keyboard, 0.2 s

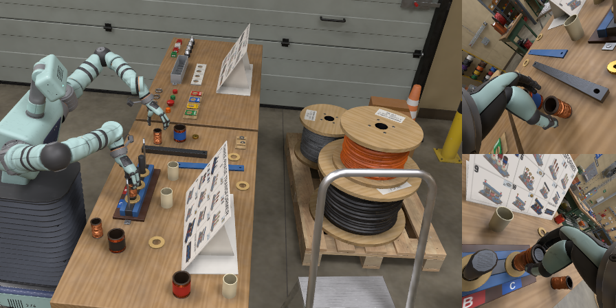R -306 1146 1402, 0 100 -1, 65 -1 -76, 32, tips 12 15 104, 18 60 105, 3 60 105. L -267 1169 1855, 0 100 0, -94 0 33, 65, tips 13 0 105, 18 -78 106, 3 -78 105. Base. Camera 2085, 3 58 82, 100 -6 0

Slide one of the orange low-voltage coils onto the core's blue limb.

R> d1 f11 x15
